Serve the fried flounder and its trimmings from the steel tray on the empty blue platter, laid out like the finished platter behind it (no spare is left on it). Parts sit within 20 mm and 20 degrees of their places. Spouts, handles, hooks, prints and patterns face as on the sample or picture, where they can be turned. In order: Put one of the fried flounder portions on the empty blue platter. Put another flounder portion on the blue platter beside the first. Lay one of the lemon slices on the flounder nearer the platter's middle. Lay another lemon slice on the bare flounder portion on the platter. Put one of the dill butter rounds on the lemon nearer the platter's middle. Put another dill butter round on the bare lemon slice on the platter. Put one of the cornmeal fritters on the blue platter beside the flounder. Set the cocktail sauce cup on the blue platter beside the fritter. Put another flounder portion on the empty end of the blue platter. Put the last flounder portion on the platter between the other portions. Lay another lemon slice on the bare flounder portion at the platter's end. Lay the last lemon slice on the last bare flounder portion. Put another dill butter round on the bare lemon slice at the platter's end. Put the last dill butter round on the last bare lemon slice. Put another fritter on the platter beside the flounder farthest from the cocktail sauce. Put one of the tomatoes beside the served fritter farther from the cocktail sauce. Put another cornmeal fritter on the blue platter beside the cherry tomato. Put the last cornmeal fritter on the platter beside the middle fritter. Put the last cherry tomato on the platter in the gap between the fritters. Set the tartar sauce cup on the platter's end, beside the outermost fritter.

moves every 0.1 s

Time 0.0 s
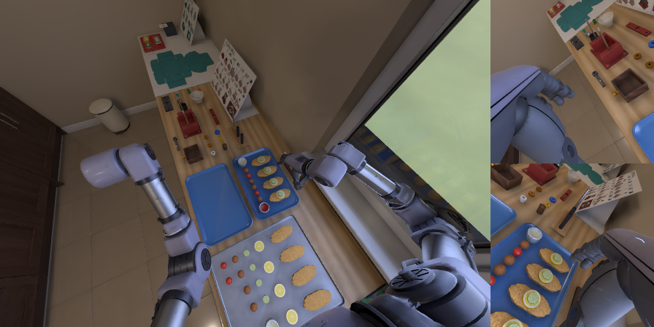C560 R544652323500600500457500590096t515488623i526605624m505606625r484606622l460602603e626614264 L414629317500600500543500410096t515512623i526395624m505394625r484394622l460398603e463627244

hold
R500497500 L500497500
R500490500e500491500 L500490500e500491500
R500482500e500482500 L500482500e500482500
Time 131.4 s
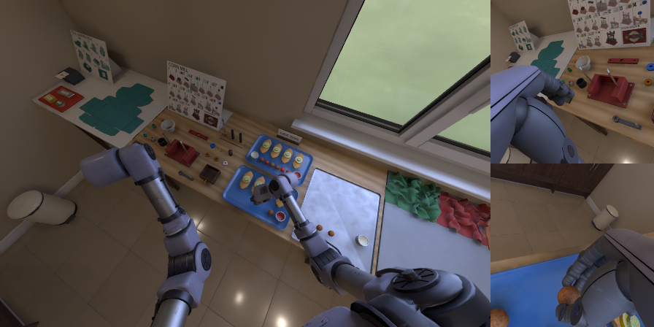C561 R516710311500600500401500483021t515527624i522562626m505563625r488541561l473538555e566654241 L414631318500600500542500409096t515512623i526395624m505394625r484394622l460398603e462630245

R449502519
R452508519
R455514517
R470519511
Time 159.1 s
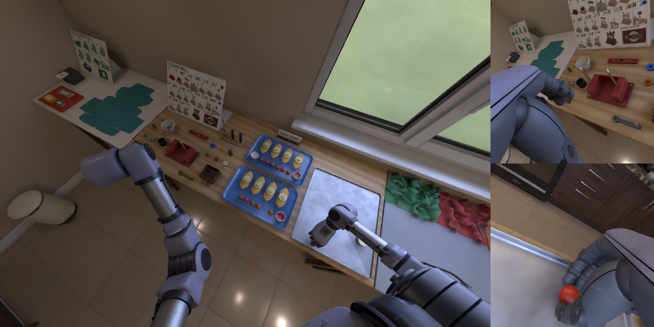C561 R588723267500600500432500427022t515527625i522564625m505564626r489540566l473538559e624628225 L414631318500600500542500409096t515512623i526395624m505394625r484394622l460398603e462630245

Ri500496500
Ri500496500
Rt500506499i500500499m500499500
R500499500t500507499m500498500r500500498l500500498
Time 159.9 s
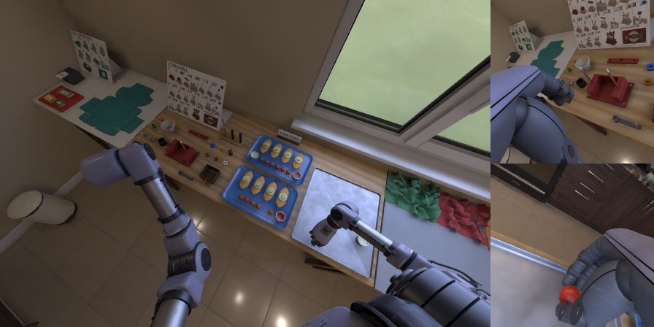C561 R587717268500600500432500427021t515528624i522562625m505564626r489540562l473538556e628625227 L414631318500600500542500409096t515512623i526395624m505394625r484394622l460398603e462630245

R468479518t501503499r500501498
R459487523
R453495526
R454499526
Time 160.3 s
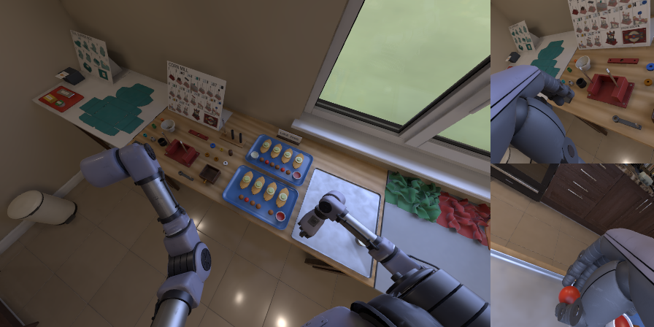C561 R570711277500600500432500427021t516527624i522562625m505564625r488541561l473539555e617636229 L414631318500600500542500409096t515512623i526395624m505394625r484394622l460398603e462630245

R455500526
R455500526
R454500526
R455500525
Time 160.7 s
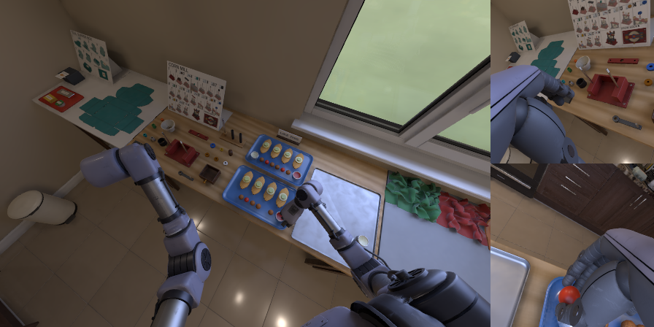C561 R551711288500600500432500427021t516527624i522562625m505564625r488541561l473539555e591650235 L414631318500600500542500409096t515512623i526395624m505394625r484394622l460398603e462630245

R456501525
R456504525
R459510523
R465516519
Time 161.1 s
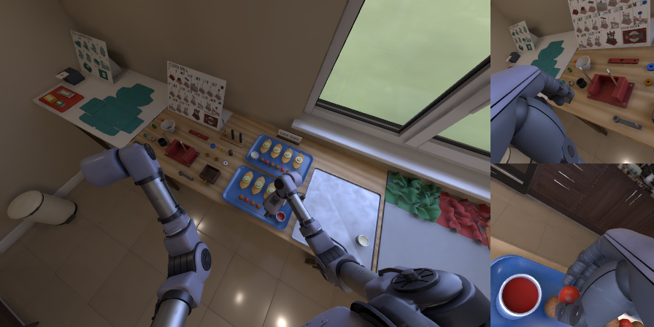C561 R534712298500600500432500427021t516527624i522562625m505564625r488541561l473539555e568654244 L414631318500600500542500409096t515512623i526395624m505394625r484394622l460398603e462630245

R477519513
R489519507
R497516502
R499512500
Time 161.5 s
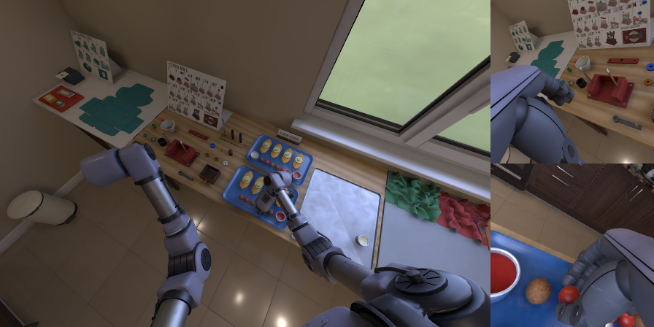C561 R525721303500600500432500427021t516527624i522562625m505564625r488541561l473539555e559653249 L414631318500600500542500409096t515512623i526395624m505394625r484394622l460398603e462630245

R500506500
hold
hold
hold
R500501499t499503500i500499500
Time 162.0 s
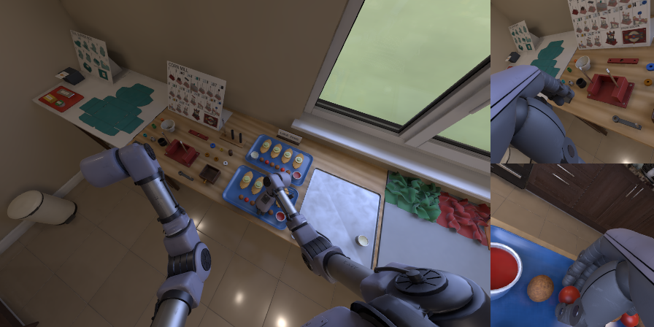C561 R525722303500600500432500427021t516527624i522562625m505564625r488541561l473539555e559653249 L414631318500600500542500409096t515512623i526395624m505394625r484394622l460398603e462630245

Rt500501500m500499500
R500501500t500499500i500501500m500501500
hold
Rt500499500i500501500m500501500
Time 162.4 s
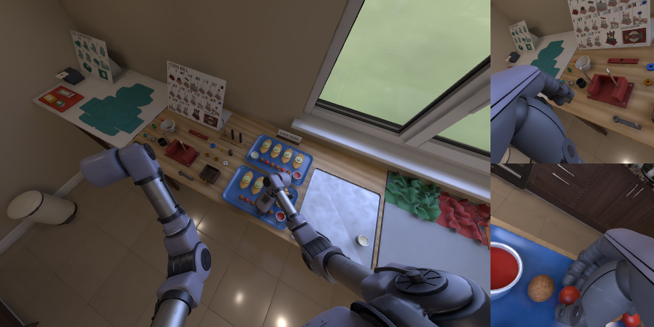C561 R525723303500600500432500427023t515526624i522563625m505564625r488541561l473539555e559653249 L414631318500600500542500409096t515512623i526395624m505394625r484394622l460398603e462630245

Rt500499500i500502500m500502500
Rt500497500i500503500m500503500
R500499500t500494500i501509500m500508500r500500502l500500501
R500492500t500491500i501512500m500510500r500499503l500499503
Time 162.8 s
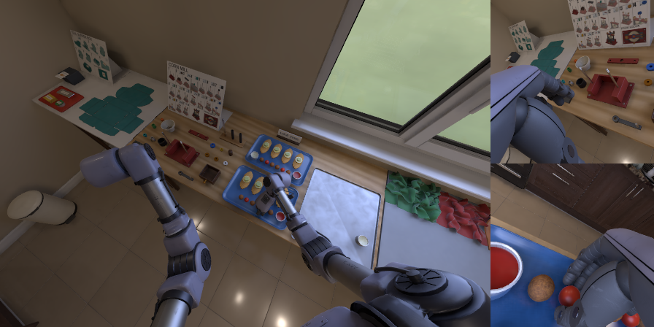C561 R525723303500600500432500427027t515524624i522565625m505567625r488541561l473539555e559653249 L414631318500600500542500409096t515512623i526395624m505394625r484394622l460398603e462630245

R503485499t500489500i501513500m500512500r500499504l500499503
R513478496t500488500i501512500m500511500r500499503l500499503
R526475492500501500500t500488500i501511500m500511500r500500502
R539481487500502500500t500492500i501508500m500508500
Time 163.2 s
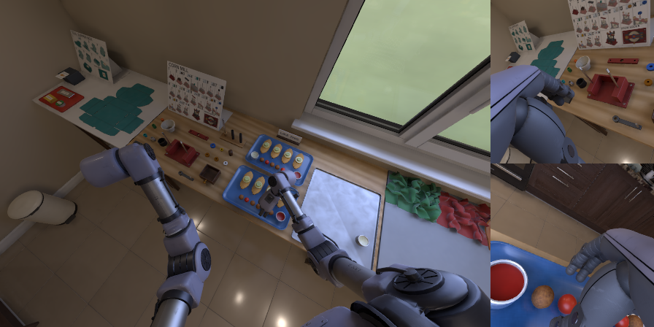C561 R531714301500600501431501427059t515509624i524583625m505583626r489540565l473537559e566654246 L414631318500600500542500409096t515512623i526395624m505394625r484394622l460398603e462630245

R547489484499503500500t500497500r500500501
R550496484499504500500
R552499484500504500500t500501500
R551500483500503501500
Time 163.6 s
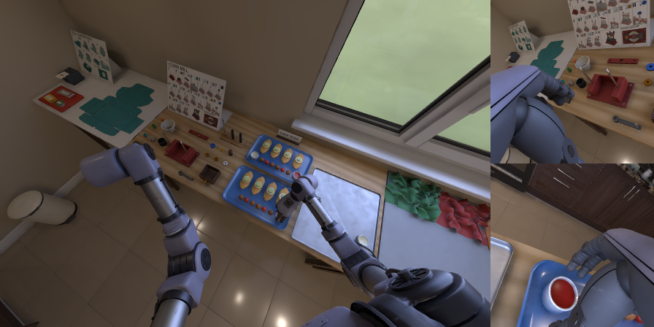C561 R552711294501600500428501431066t515506624i524587625m505587626r489540566l473537559e592649239 L414631318500600500542500409096t515512623i526395624m505394625r484394622l460398603e462630245

R550500484500503501500
R551500484499503500500
R551500484499503500500
R549500484500503500500
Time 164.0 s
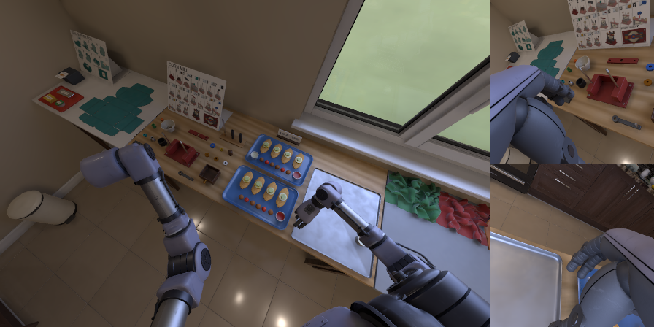C561 R573711287500600500425500434066t515506624i524587625m505587626r489540566l473537559e618634237 L414631318500600500542500409096t515512623i526395624m505394625r484394622l460398603e462630245

R550500484500503500500
R550500484500503500500
R551500484500503500500
R551500483500503500500
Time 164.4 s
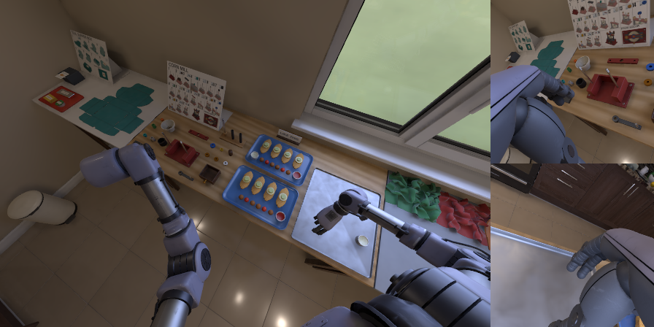C561 R595711280500600500422500438066t515506624i524587625m505587626r489540566l473537559e636613240 L414631318500600500542500409096t515512623i526395624m505394625r484394622l460398603e462630245

R551500484500503500500
R551500484500503500500
R550501484500504500500
R551502483500504500500
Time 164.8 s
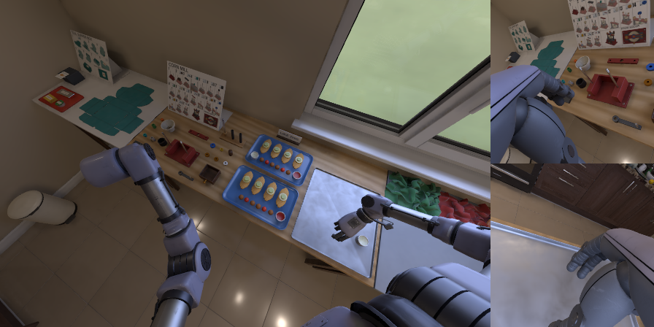C561 R614711273500600500419500441066t515506624i524587625m505587626r489540566l473537559e643596246 L414631318500600500542500409096t515512623i526395624m505394625r484394622l460398603e462630245

R549502484500503500500
R546503484499502500500
R543504485499502500500
R531504489500502500500
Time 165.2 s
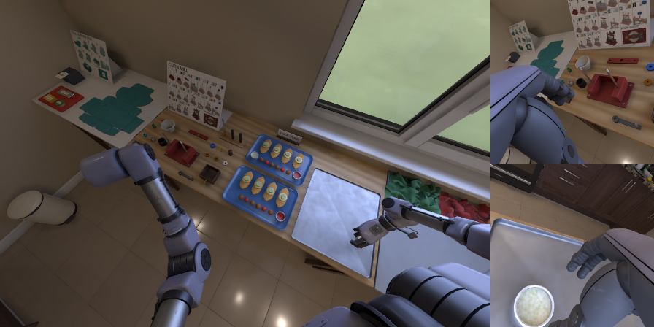C561 R637713266500600500416500445066t515506624i524587625m505587626r489540566l473537559e643594245 L414631318500600500542500409096t515512623i526395624m505394625r484394622l460398603e462630245

R520503493500502500500
R510501497
hold
R500500500
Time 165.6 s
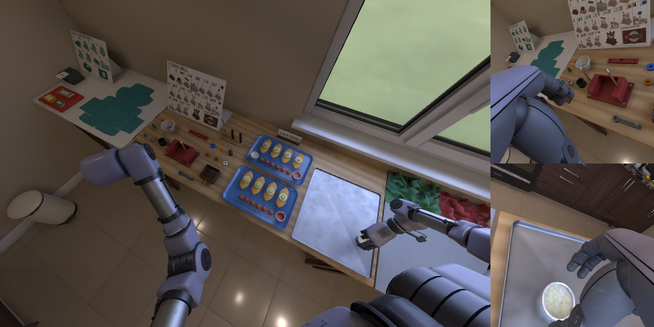C561 R643713264500600500415500447066t515506624i524587625m505587626r489540566l473537559e643596244 L414631318500600500542500409096t515512623i526395624m505394625r484394622l460398603e462630245

hold
R500501499t500502500i500498500m500498500
R500504499t500505500i500495500m500495500
R500508499
R499512499t500505500i500495500m500495500
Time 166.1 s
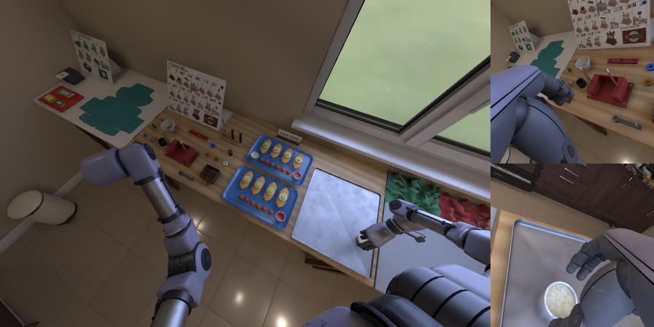C561 R643715264500600500415500447058t515510624i524583625m505583626r489540566l473537559e642599243 L414631318500600500542500409096t515512623i526395624m505394625r484394622l460398603e462630245

R499514500t500504500i500495500m500495500
R500513500t500504500i500495500m500495500
R500510500t500504500i500495500m500494500
R500506500t500504500i500495500m500494500
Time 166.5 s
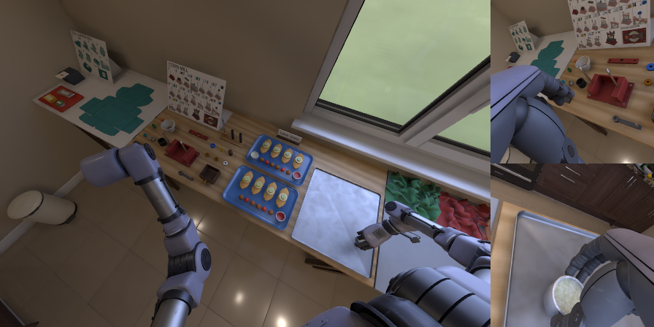C561 R643720264500600500415500447048t515514624i523577625m505577626r489540566l473537559e639607240 L414631318500600500542500409096t515512623i526395624m505394625r484394622l460398603e462630245

R500504500t500504500i500495500m500494500
Rt500499500i500495500m500499500
Rt500503500i500499500m500498499
Rt500507500i500499500m500497499r500500497l500501498
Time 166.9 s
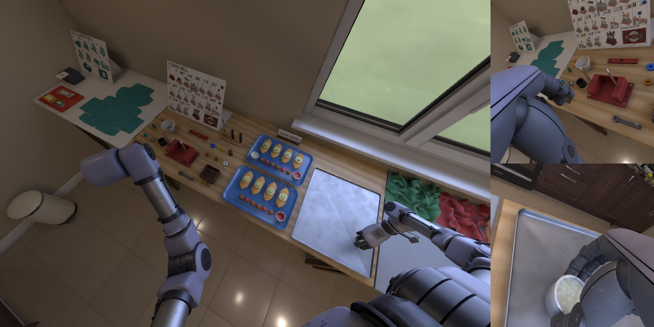C561 R643721264500600500415500447045t515514625i523574626m505574625r489540566l473537559e639608240 L414631318500600500542500409096t515512623i526395624m505394625r484394622l460398603e462630245

Rt500508499l500500497
Rt500508499i500497499m500496499r500500497
Rr500500497l500500498
Rl500500498
Rr500501497l500501498
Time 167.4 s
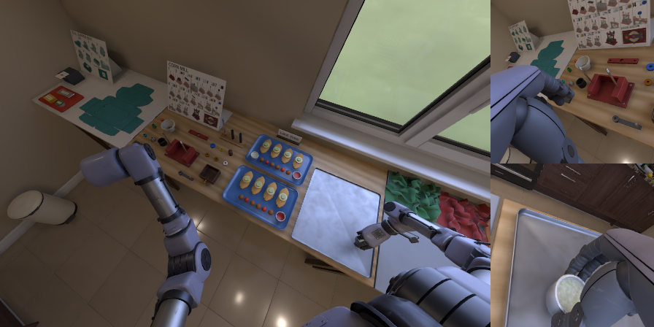C561 R643721264500600500415500447044t515516624i523574625m505574625r489540561l473538555e639608240 L414631318500600500542500409096t515512623i526395624m505394625r484394622l460398603e462630245

R500499500
R500492500
R498484501
R488476506
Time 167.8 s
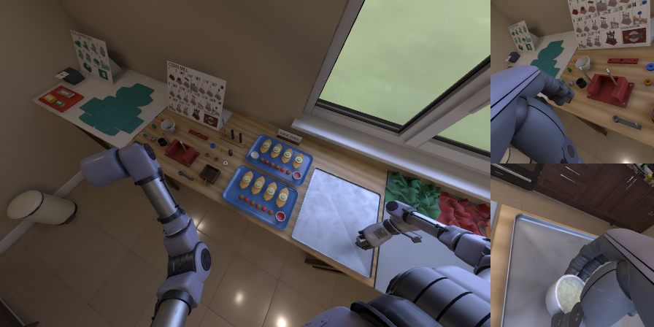C561 R642717264500600500415500447044t515515624i523574625m505574625r488541559l473538554e641603241 L414631318500600500542500409096t515512623i526395624m505394625r484394622l460398603e462630245

R474473510
R461479515
R453488517
R450495518
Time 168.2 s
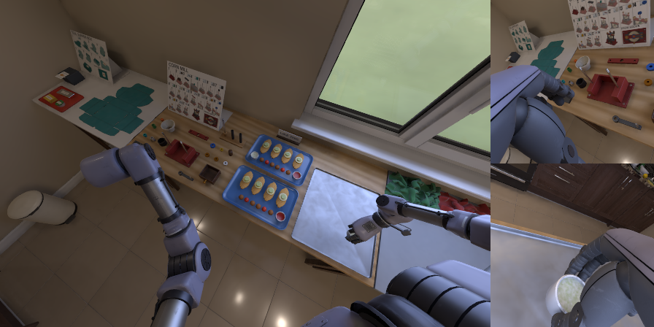C561 R628709269500600500415500447044t515515624i523574625m505574625r488541559l473538554e644589250 L414631318500600500542500409096t515512623i526395624m505394625r484394622l460398603e462630245

R449498520
R449500520
R449500519
R450500519
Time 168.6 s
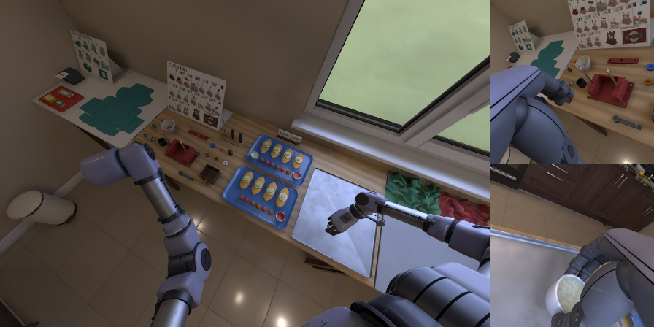C561 R606709278500600500415500447044t515515624i523574625m505574625r488541559l473538554e642598246 L414631318500600500542500409096t515512623i526395624m505394625r484394622l460398603e462630245

R449500520
R448500520
R449500519
R450500519
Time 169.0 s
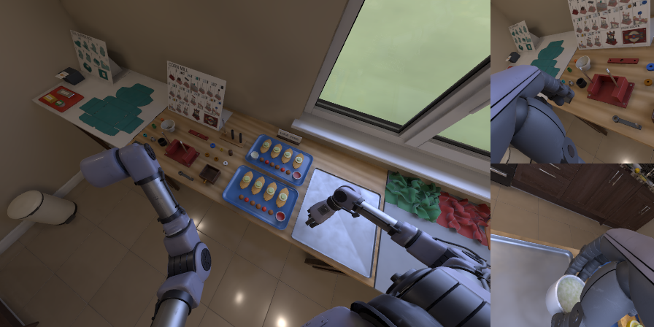C561 R581709287500600500415500447044t515515624i523574625m505574625r488541559l473538554e631620239 L414631318500600500542500409096t515512623i526395624m505394625r484394622l460398603e462630245

R449500520
R451500519
R450500519
R450500519
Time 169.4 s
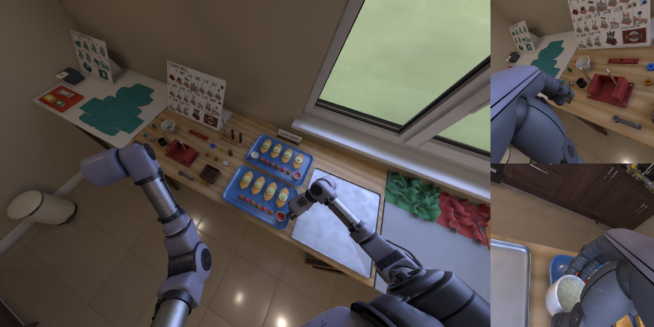C561 R562709295500600500415500447044t515515624i523574625m505574625r488541559l473538554e610640239 L414631318500600500542500409096t515512623i526395624m505394625r484394622l460398603e462630245

R450500519
R451500519
R450499519
R449499519
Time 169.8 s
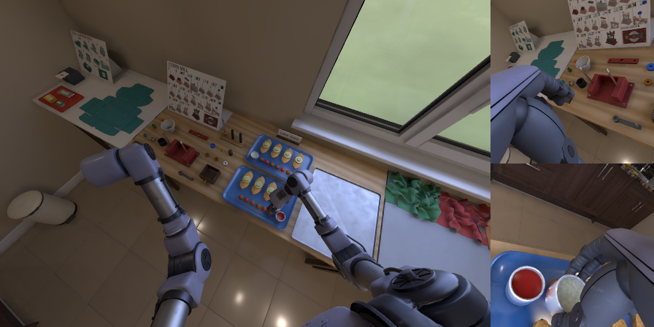C561 R537709304500600500415500447044t515515624i523574625m505574625r488541559l473538554e583651244 L414631318500600500542500409096t515512623i526395624m505394625r484394622l460398603e462630245

R450500519
R449500520t502507499l500501499
R450499520
R451499519
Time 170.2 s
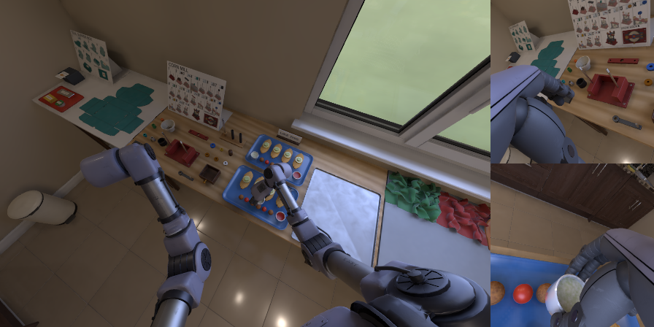C561 R515709313500600500415500447044t516516624i523574625m505574625r488541559l472539553e559652252 L414631318500600500542500409096t515512623i526395624m505394625r484394622l460398603e462630245

R450499519
R450500519
R450502519t499507499i500497500
R453507518
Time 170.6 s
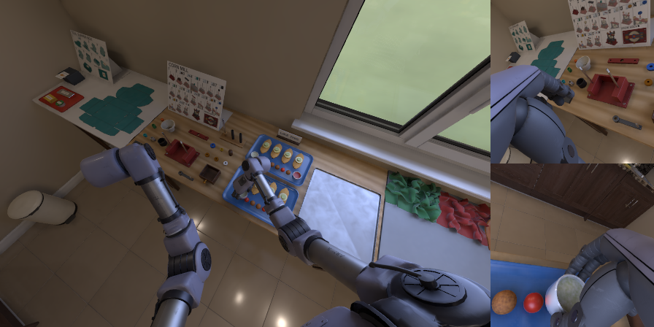C561 R494710321500600500415500447044t516516624i523574625m505574625r488541559l472539553e540646263 L414631318500600500542500409096t515512623i526395624m505394625r484394622l460398603e462630245

R457513517
R469519512
R485521506
R495520502
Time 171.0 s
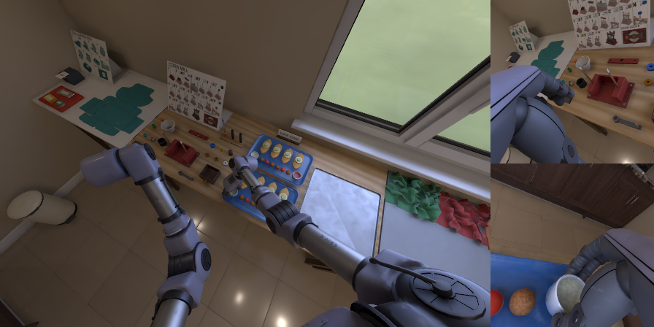C561 R482718325500600500415500447044t515515624i523574625m505574625r488541559l472539553e529635275 L414631318500600500542500409096t515512623i526395624m505394625r484394622l460398603e462630245

R498514501
hold
R501502500
hold
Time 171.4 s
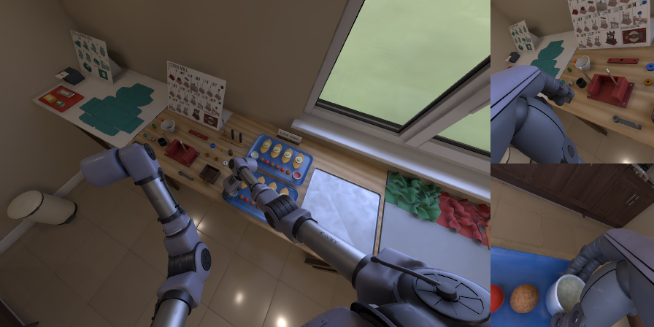C561 R482721326500600500415500447044t515515624i523574625m505574625r488541559l472539553e528632279 L414631318500600500542500409096t515512623i526395624m505394625r484394622l460398603e462630245

hold
R500501500t500505500i500498500m500497500
Rt500502500i500499500m500499500
Rt500499500i500501500m500501500
hold
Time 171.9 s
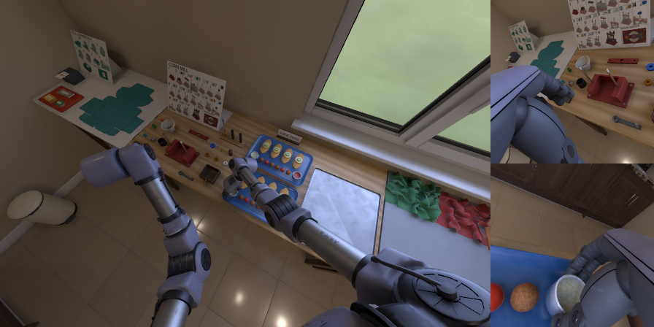C561 R482721326500600500415500447046t515514624i523575626m505575626r488541559l472539553e528631279 L414631318500600500542500409096t515512623i526395624m505394625r484394622l460398603e462630245

Rt500499500i500501500m500501500
Rt500499500i500501500m500501500
Rt500497500i500503500m500503500
R500499500t500494500i501508500m500508500r500500502l500499502
R500492500t500492500i501511500m500510500r500499504l500499504
R500482501t500490500i501512500m500511500r500499505l500499504
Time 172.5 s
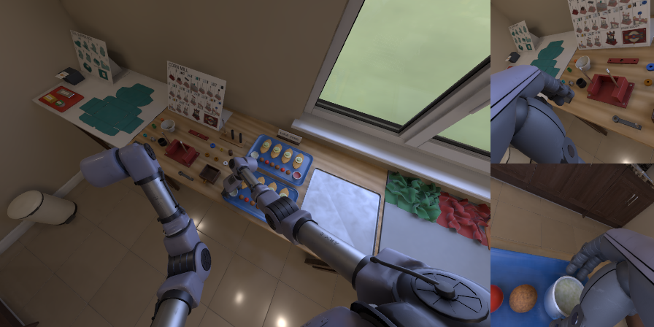C561 R482720326500600500415500447060t515508624i524582626m505583626r489541561l473539555e528633277 L414631318500600500542500409096t515512623i526395624m505394625r484394622l460398603e462630245

R503469506t500489500i501511500m500511500r500499504l500499503
R508460514t500493500i501508500l500499502
R513458524t500498500r500500502
R517460531l500500501
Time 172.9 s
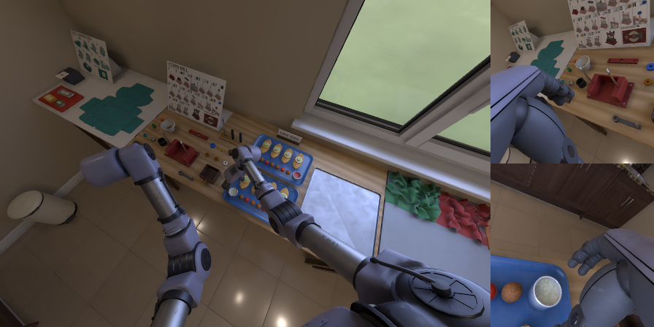C561 R486702333500600500415500447080t515499624i525594626m505594626r489540566l473537559e532636275 L414631318500600500542500409096t515512623i526395624m505394625r484394622l460398603e462630245

R519465536
R519470535
R514479527
R510487518
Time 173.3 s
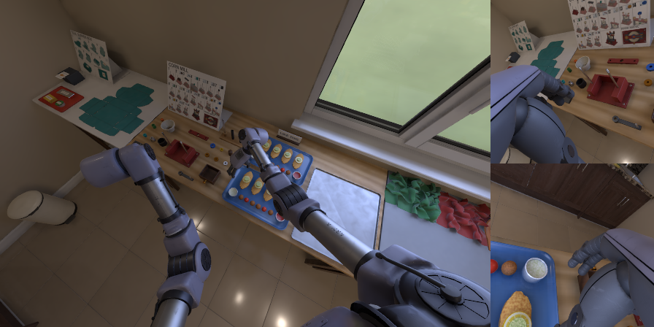C561 R493691346500600500415500447080t515500624i525594626m505594626r489540566l473538559e535628287 L414631318500600500542500409096t515512623i526395624m505394625r484394622l460398603e462630245

R505494509
hold
hold
hold
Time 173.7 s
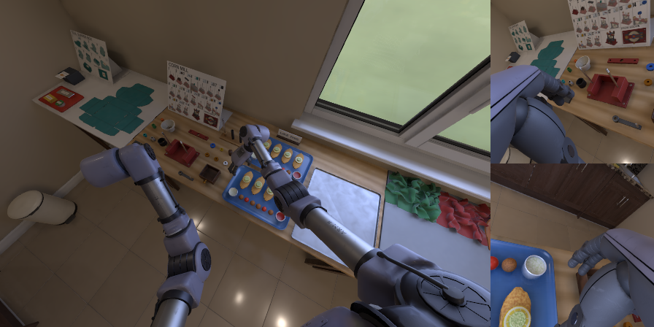C561 R494690348500600500415500447080t515500624i525594626m505594626r489540566l473538559e536626289 L414631318500600500542500409096t515512623i526395624m505394625r484394622l460398603e462630245

hold
hold
hold
hold
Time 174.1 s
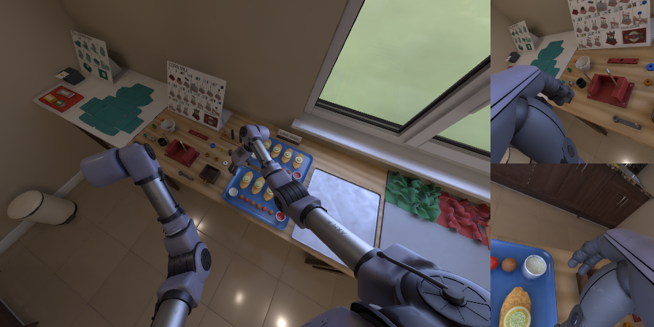C561 R494690348500600500415500447080t515500624i525594626m505594626r489540566l473538559e536626289 L414631318500600500542500409096t515512623i526395624m505394625r484394622l460398603e462630245

hold
hold
hold
hold
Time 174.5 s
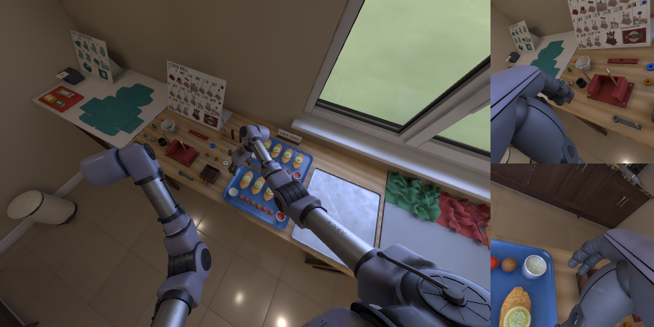C561 R494690348500600500415500447080t515500624i525594626m505594626r489540566l473538559e536626289 L414631318500600500542500409096t515512623i526395624m505394625r484394622l460398603e462630245

done
